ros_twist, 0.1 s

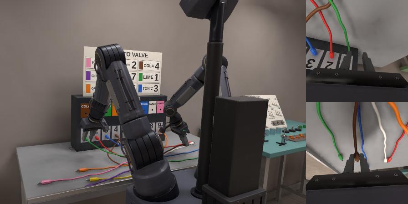R 374 -232 69, -1 -51 -86, 100 -6 2, 14. L 550 248 100, 51 11 -85, -23 97 0, 29. Base. Camera -673 622 475, 85 -51 -14, -51 -86 5

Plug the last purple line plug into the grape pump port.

right_twist: {linear: {x: 0.103, y: 0.126, z: 0.169}, angular: {x: 0.06, y: -0.16, z: 0.65}}
right_gripper: {position: 0.000}
left_twist: {linear: {x: -0.131, y: 0.038, z: -0.007}, angular: {x: 0.06, y: 0.04, z: 0.69}}
left_gripper: {position: 0.029}
cmd_vel: {linear: {x: 0.000, y: 0.000}, angular: {z: 0.00}}
